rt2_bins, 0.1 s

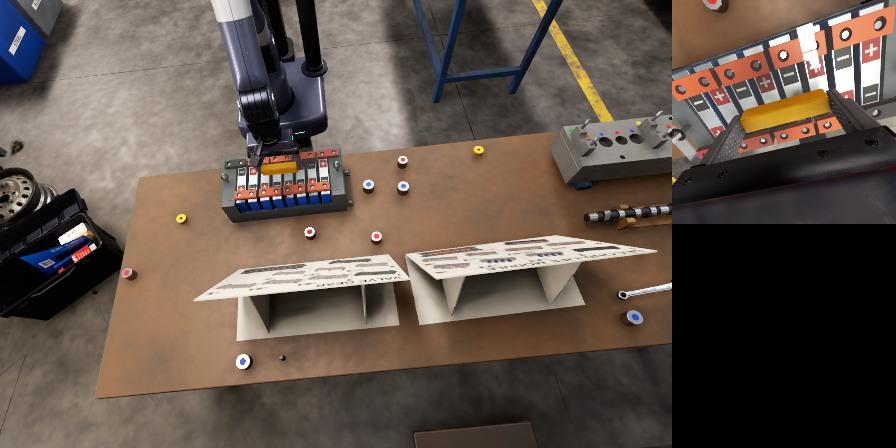R 356 35 998, 0 -1 -100, 0 -100 1, 100. Base. Camera 925 194 1756, -44 -2 -90, 8 99 -7

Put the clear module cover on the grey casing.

0 128 128 127 127 127 128 47 128 128 128
